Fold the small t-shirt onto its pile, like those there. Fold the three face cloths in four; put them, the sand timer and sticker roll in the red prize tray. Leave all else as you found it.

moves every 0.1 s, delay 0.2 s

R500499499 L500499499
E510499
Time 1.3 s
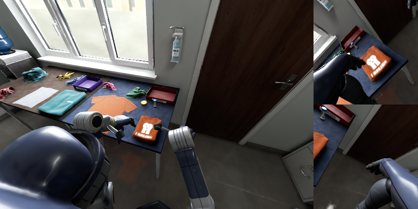C543 R529629328500600500550500587096t515488623i521606624m504606625r487607622l472604602e540626249 L460622336500600500450500413096t515512623i521394624m504394625r487393622l472396602e447632271 E530543

E534498
E567496
E598494
E618493
R500500498 E622493
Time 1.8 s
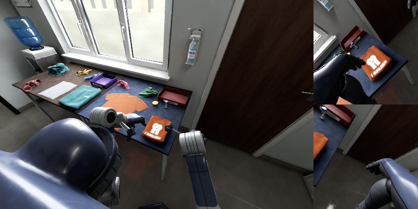C542 R545629322500600500564500577096t515488623i521606624m504606625r487607622l472604602e541626241 L478622342500600500436500423096t515512623i521394624m504394625r487393622l472396602e454632280 E540542

E607494
E578496
hold
hold
hold
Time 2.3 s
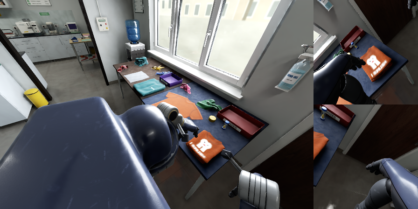C540 R585629283500600500595500530096t515488623i521606624m504606625r487607622l472604602e539626217 L539622336500600500405500469096t515512623i521394624m504394625r487393622l472396602e485633296 E572540

hold
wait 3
E494501
E476506
E447514
E415523
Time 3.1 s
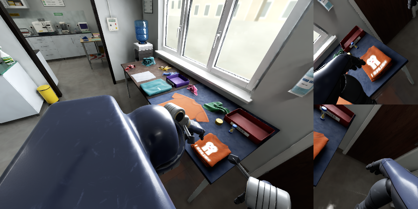C540 R586629281500600500596500528096t515488623i521606624m504606625r487607622l472604602e538626216 L542622335500600500404500472096t515512623i521394624m504394625r487393622l472396602e487633297 E574540

E386531
E364537
E352540
E350540
E359538
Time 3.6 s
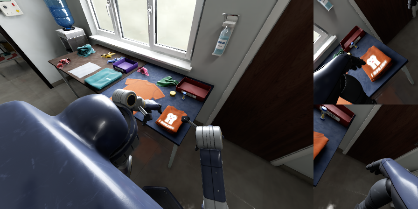C549 R550627321500600500568500573096t515488623i521606624m504606625r487607622l472604602e542624241 L484620344500600500432500427096t515512623i521394624m504394625r487393622l472396602e456630284 E543549

E378533
E406525
R501499499 E441516
hold
hold
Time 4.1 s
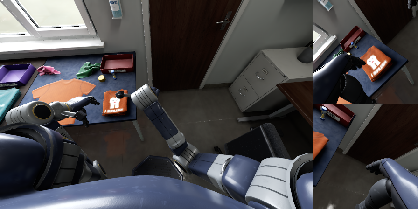C559 R485625337500600500506500600096t515488623i521606624m504606625r487607622l472604602e529622270 L419618313500600500494500400096t515512623i521394624m504394625r487393622l472396602e436628249 E504559

hold
hold
hold
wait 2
B500502500
B501506501
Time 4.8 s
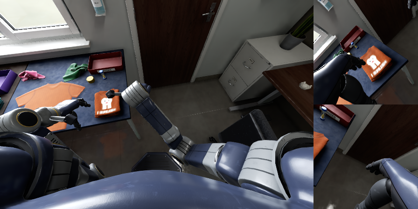C560 R478624336500600500500500600096t515488623i521606624m504606625r487607622l472604602e527622272 L414618308500600500500500400096t515512623i521394624m504394625r487393622l472396602e435628245 E500560

L501500499 B503511502
B505516503
B506522503
B507527504
B508531505
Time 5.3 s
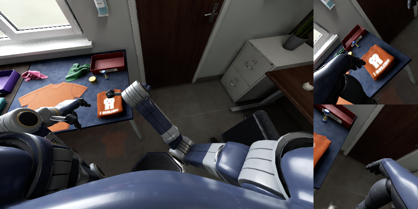C560 R478624336500600500500500600096t515488623i521606624m504606625r487607622l472604602e527622272 L414618309500600500500500400096t515512623i521394624m504394625r487393622l472396602e436628245 E500560

B509536506
B509540506
B510544507
B512548508
B513552509
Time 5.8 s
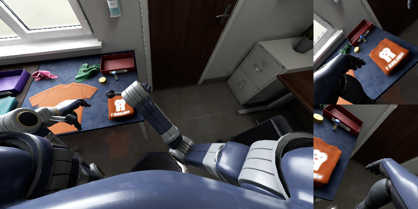C560 R478624336500600500500500600096t515488623i521606624m504606625r487607622l472604602e529622271 L414618308500600500500500400096t515512623i521394624m504394625r487393622l472396602e437628245 E500560

B514555509
B514558509
B515561509
L500499498 B515563510
B516564510
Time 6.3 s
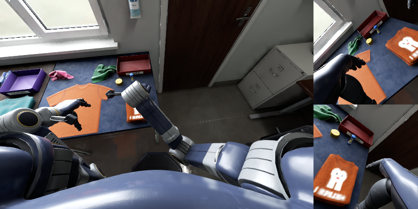C560 R478625336500600500500500600096t515488623i521606624m504606625r487607622l472604602e530622271 L414618308500600500500500400096t515512623i521394624m504394625r487393622l472396602e438628244 E500560

B516565510
B516566511
B516566511
B517566511
B516566510
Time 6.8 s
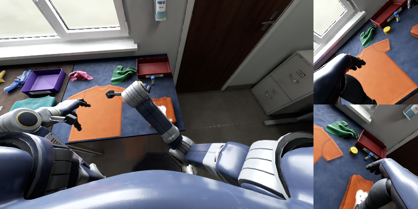C560 R478625336500600500500500600096t515488623i521606624m504606625r487607622l472604602e531622271 L414618308500600500500500400096t515512623i521394624m504394625r487393622l472396602e439628244 E500560

B516566510
B516564510
B515562510
B514560510
B514558509
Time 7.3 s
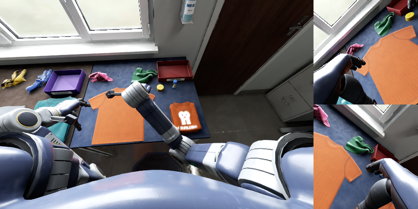C560 R478624336500600500500500600096t515488623i521606624m504606625r487607622l472604602e531622271 L414618308500600500500500400096t515512623i521394624m504394625r487393622l472396602e439628245 E500560

B514555509
B513552508
B512548508
B511544507
B510540506
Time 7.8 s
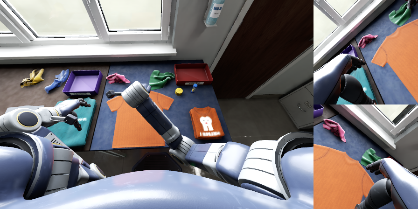C560 R478625336500600500500500600096t515488623i521606624m504606625r487607622l472604602e530622271 L414618308500600500500500400096t515512623i521394624m504394625r487393622l472396602e438628245 E500560

B509536506
B508531505
B507526504
B505522503
B504517503
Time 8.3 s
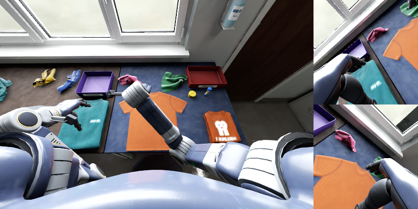C560 R479624336500600500500500600096t515488623i521606624m504606625r487607622l472604602e529622271 L415618308500600500500500400096t515512623i521394624m504394625r487393622l472396602e437628245 E500560

B503511502
B501505501
hold
hold
hold
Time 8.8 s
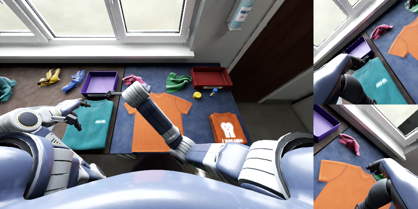C560 R479625336500600500500500600096t515488623i521606624m504606625r487607622l472604602e528622272 L415618308500600500500500400096t515512623i521394624m504394625r487393622l472396602e436628245 E500560

hold
hold
R501502499 L501502499e500502500
R502508499e500508500 L502507499e500508500
R502516499e500516500 L502515499e501516500
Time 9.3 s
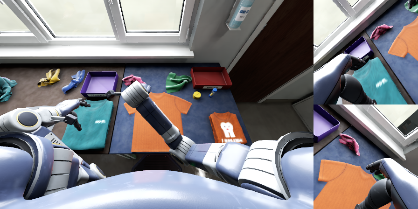C560 R478625336500600500500500600096t515488623i521606624m504606625r487607622l472604602e527622272 L414618308500600500500500400096t515512623i521394624m504394625r487393622l472396602e435628245 E500560

R501522499e501521499 L501522499e506521501
R501525499e502522499 L501525499e509522501
R501522499e501521499 L501523499e505521500
R501520499e500520500 L501520499e500520500
R501519499e500520501 L501519498e499520500
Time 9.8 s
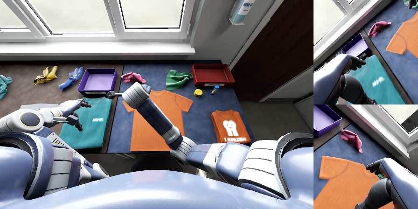C560 R478626336500600500500500600096t515488623i521606624m504606625r487607622l472604602e528621271 L414619308500600500500500400096t515512623i521394624m504394625r487393622l472396602e438627246 E500560

R501516499e498519502 L501516498e492519499
R501508499e496513503 L501508499e486514499
hold
hold
hold
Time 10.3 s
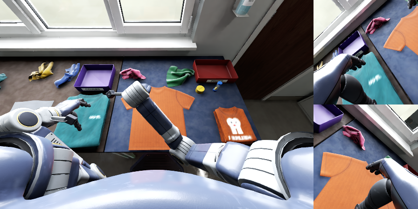C560 R478624336500600500500500600096t515488623i521606624m504606625r487607622l472604602e527621272 L414617308500600500500500400096t515512623i521394624m504394625r487393622l472396602e435628245 E500560

hold
R504500497t500501501i500499501m500498500r500498500l500499501 L507500503500501500500t500499500i500501500m500502500r500502500l500501501
R508500495t500510501i500490501m500490500r500490500l500493504 L513500507t500490501i500510501m500510500r500510500l500507504e506501505
R513500494t500511501i500488501m500488500r500488500l500492504 L521499510500502500500t500489501i500513501m500512500r500512500l500508504
R517500492t500515501i500486500m500488500r500488500l501492504 L528500514500503500500t500485501i500514501m500512500r500512500l501508504
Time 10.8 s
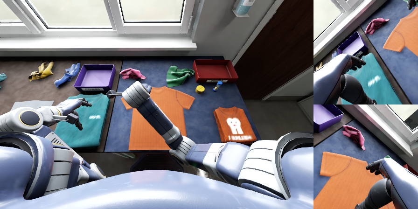C560 R479624335500600500500500600096t515489623i521604625m504605625r487605622l472604603e527622272 L416618309500600500499500400096t515511623i521395625m504395625r487394622l472396603e435628245 E500560

R520500489500499500500t500513500i500488500m500488500r500488500l501491504 L535501518500504500500t500487500i500512500m500512500r500512500l501509504
R523501487t500513500i500488500m500488500r500488500 L541501521501504500500t500487500i500512500m500512500r500512500l500507503
R525502487t500512500i500488500m500488500r500488500l500490502 L543502522501504500500t500488500i500511500m500512500r500512500l500510502
R525502487500499500500t500505500i500495500m500494500r500495500l500489501 L544503521501504500500t500495500i500505500m500506500r500506500l500511501
R524502486t500503500i500496500m500495500r500495500l500496500 L544503521500505500500t500497500i500504500m500505500r500505500l500506500
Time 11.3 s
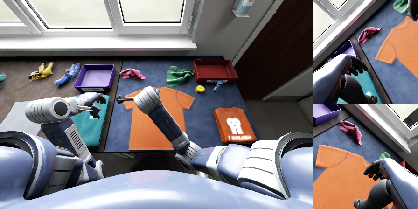C560 R489625330500600500499500600060t515510624i521583625m504585625r488585622l473590609e534625267 L434618319500600500493500400060t515491624i521417626m504415625r488414622l472410609e436628248 E500560

R524502486t500503500m500496500r500497500l500497500 L544503520500505500500t500497500m500504500r500503500l500503500e475494522
R523502486500499500500t500508499i500495499m500497499l500498500 L544504519501504500500i500503500m500502500r500503500l500502500e479493526
R523503486t500502500i500499500m500498500r500498500l500498500 L544505518501504500500t501485498i500509499m500504499
R524504485t500508499i500495500m500497500l500498500 L545505518501505499500t500497500i500503500m500501500
R523504485t500498500i500502500m500500501 L546505517500505499500t500502500i500498500
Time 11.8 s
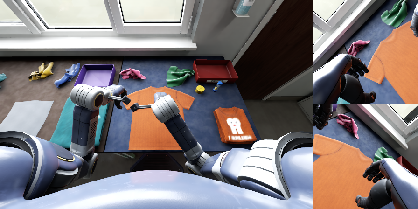C560 R502626323500600500497500600044t515518624i521576625m504578625r488579622l473581610e544628259 L458621331499600500485499401046t515484624i521423626m504422625r488422622l473419610e425625259 E500560

R522504485500499500500i500501500 L546505516500505500500
R522504485m500501500 L545506515501505500500i500497500
R522505484499499499500 L545507513501505499500e508489531
R522505483 L546508512500504499500
R522506483500499500500 L546509512500504499500
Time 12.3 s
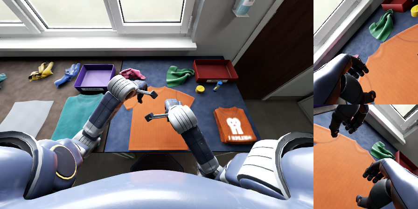C560 R514628315500600500496500600045t515517624i521577625m504577626r488578622l473580609e555629248 L482624340499600500476499403045t515483624i521423625m504423625r488422622l472420610e424620278 E500560

R521507483 L545510512501505499500
R520508483500499500500 L544512511501505500500
R519508483500499500500 L544514511500504500500e521489522
R518510483500499500500 L544515511500504499500e522489520
R517513484500499500500 L543516510500505499500e523490517
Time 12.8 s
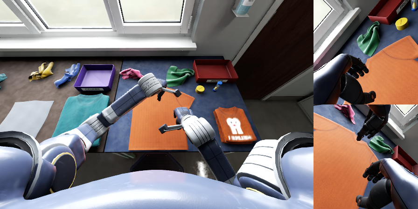C560 R526632307500600500494500600045t515517624i521577625m504577625r488578622l473580609e568625232 L507630347499600500467499406046t515484624i521423625m504423625r488422622l472420610e433614294 E500560

R516515484500499500500 L543517509501505499500e525490514
R515516484500499500500 L543517509501504499500
R513517485500499500500 L542518509500504500500
R513518485500499500500 L541520508500504500500
R512519485501499500500e519468479 L541520507501504499500
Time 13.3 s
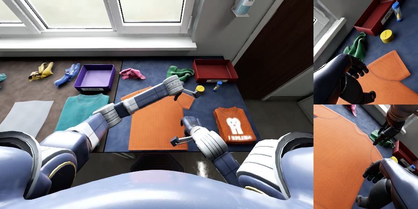C560 R535640298500600500492500600045t515517624i521577625m504577625r488578622l473580609e583611214 L532639353499600500460499409046t515484624i521423625m504423625r488422622l472420610e447608304 E500560

R511519485501499500500e516470482 L540520506501504499500
R509516487500499500500e510476486 L535518505500504499500
R508513489500499500500e505481489 L529515504500503499500
R505510492 L520511503501502499500
R503508494 L513508502
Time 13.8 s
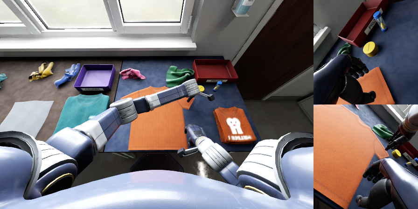C560 R541650291500600500490500599045t515517624i521577625m504577625r488578622l473580609e591595203 L554650356499600499453499412046t515484624i521423625m504423625r488422622l472420610e465601307 E500560

R501504496 L505504501
L500501500500501500500
L498500500
hold
hold
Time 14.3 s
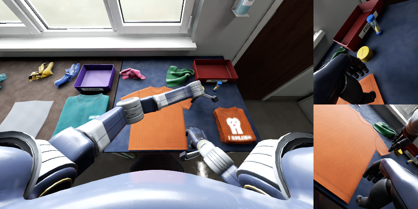C560 R543653289500600500490500599045t515517624i521577625m504577625r488578622l473580609e591591200 L559653357499600500451500413046t515484624i521423625m504423625r488422622l472420610e472598306 E500560

hold
R498499499
L498499498
hold
R499499499
L499499500
hold
R498500499 L498499499
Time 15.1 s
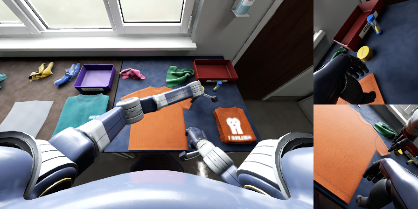C560 R542653289500600500490500599045t515517624i521577625m504577625r488578622l473580609e591591200 L559653357500600500451500413046t515484624i521423625m504423625r488422622l472420610e472598306 E500560

R497502499 L497501497
R495504499500501500500 L494503496500501499500
R493506499500503500500 L493505495500502499500
R494508499 L494507496500502500500
R496509499500502500500 L496509497500502500500
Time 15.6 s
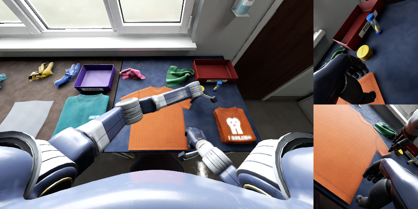C560 R541654289500600500490500600045t515517624i521577625m504577625r488578622l473580609e590592200 L558654356500600500450500413046t515484624i521423625m504423625r488422622l472420610e470599306 E500560

R498508499 L497509498
R499507499500501500500 L499507499
R499504499 L499504499
hold
hold
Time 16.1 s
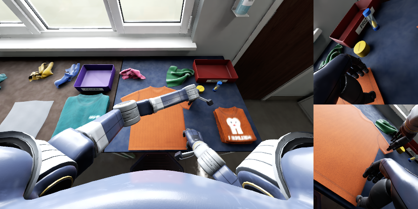C560 R540658289500600500494500600045t515517624i521577625m504577625r488578622l473580609e587595199 L556658355500600500448500415046t515484624i521423625m504423625r488422622l472420610e469602305 E500560

hold
R499501500500500499500 L500501499
R499503500 L500503499
hold
hold
hold
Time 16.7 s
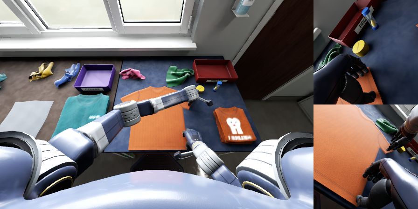C560 R540659289501600500494500600045t515517624i521577625m504577625r488578622l473580609e586596199 L557659355500600500448500415046t515484624i521423625m504423625r488422622l472420610e469602304 E500560

R499502498 L498501500500501500500
R499503498500501500500 L498502500
hold
R500500499
R500500499
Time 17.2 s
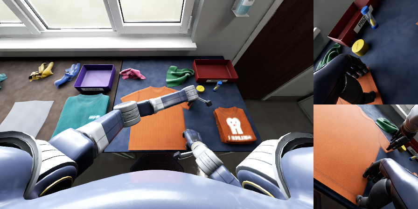C560 R539660289500600500495500600045t515517624i521577625m504577625r488578622l473580609e586596199 L556660356500600500447500415046t515484624i521423625m504423625r488422622l472420610e469602304 E500560

hold
hold
R499501500501499501500 L499501499
R499502500 L500502498
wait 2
Rt500499501
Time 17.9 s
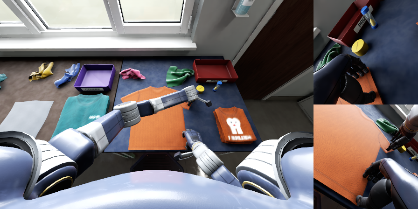C560 R540661289499600501494499600045t515517624i521577625m504577625r488578622l473580609e586595199 L557660356500600500447500415046t515484624i521423625m504423625r488422622l472420610e469602304 E500560

Lm500499500
Rt500504500i500497500m500496500r500496500l500497500 Lt500496500i500504500m500504500r500504500l500503500
R500502500500500499500t500505500i500496500m500495500r500495500 L498502499t500495500i500505500m500505500r500505500
R500502501i500496500m500495500r500495500l500496500 L498502499500499501500r500505500l500504500
R499502502t500505500i500496500m500495500r500495500l500496500 Lt500496500i500505500m500505500r500505500l500503500
R499502502i500496500m500495500r500495500l500496500 Lt500496500i500505500m500505500r500505500l500504500
R500502502t500504500i500496500m500495500r500495500l500496500 Lt500496500i500505500r500505500l500504500
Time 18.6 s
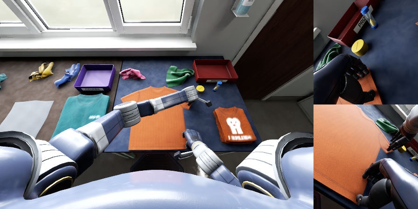C560 R540661290500600500494500600039t515519624i521574625m504573625r488573622l473577609e586596200 L557661356500600500448500415038t515480624i521427625m504427625r488426622l472423610e469602304 E500560

R500502502t500505500i500496500m500495500r500495500l500496500 Lt500496500i500505500m500505500r500505500l500504500
R500502502i500496500m500495500r500495500l500496500 Lt500496500i500505500m500504500r500505500l500504500
R500502502t501505500i500496500m500495500r500495500l500495500 Lt500495500i500505500m500504500r500505500l500505500
R500502502t501506500i500496500m500495500r500495500l500495500 Lt500495500i500505500m500504500r500505500l500505500
R499502502i500496500m500495500r500495500l500494500 Lt500495500i500505500m500504500r500505500l500506500
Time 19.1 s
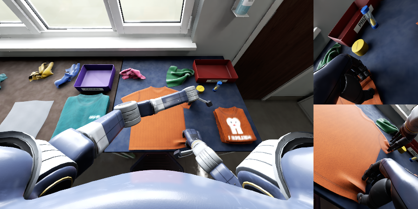C560 R540661291500600500494500600029t514523625i521568625m504565625r488566622l472571610e586597201 L557660356500600500448500415027t515476624i521433625m504434625r488434622l472429610e469602304 E500560

R499502502t500506500i500496500m500495500r500495500l500494500 Lt500495500i500505500m500504500r500505500l500506500
R500502502t500506500i500496500m500495500r500494500l500494500 Lt500494500i500505500m500504500r500505500l500506500
R500502502t500506500i500495500m500495500r500494500l500494500 Lt500494500i500505500m500504500r500505500l500506500
R500503502t500506500i500495500m500494500r500494500l500494500 Lt501494500i500505500m500504500r500505500l500506500
Rt500506500i500495500m500494500r500494500l500494500 Lt501493499i500505500m500504500r500505500l500506500
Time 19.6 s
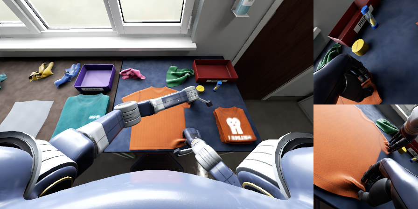C560 R539660293500600500494500600016t515529625i521562625m504558626r488558622l472562610e586599202 L557660356500600500448500415015t514470625i521441625m504440625r488441622l472438610e469602304 E500560

R500503500t501507500i500495500m500494500r500494500l501494500 Lt501493499i500505500m500504500r500506500l501506500
Rt501507500i500494500m500494500r500494500l501494500 Lt500493499i500506499m500504500r500506500l501506500
Rt501507500i500494500l500494499 Li500506499m500505500r500506500l500506499
R500503499t501503499i500493499m500497499 Lt500493500i500506499m500505500
Ri500492498 Lt501498499i500503499m500505500
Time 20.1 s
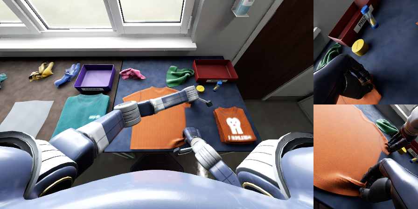C560 R539660293500600500494500600002t514536625i521556626m504550626r487549622l472553610e586599203 L557660356500600500448500415003t515465625i521447626m504446625r488450622l472447610e469602304 E500560

Rt501513496m500496497 Lt501498499i500501499m500506500
Rt503530489i498486494m501492496 Lt503478492i499512495m500506497
Rt506543477i498479489m501488493 Lt505462483i498519492m501508495
Rt507546473i498476487m502486492 L498503499500500500500t507450472i497524487m501511492
Lm501511493
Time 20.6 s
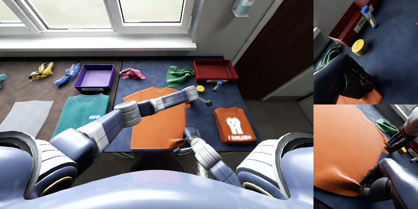C560 R539660293500600500494500600000t514538625i521552626m504548626r488547622l472549609e586599203 L557660356500600500448500415000t514466625i521451625m504452626r488454622l472451609e469602304 E500560

hold
R500503500499501500500t507544473 Li497526486
Rt507544473i498474487
R500502499
hold
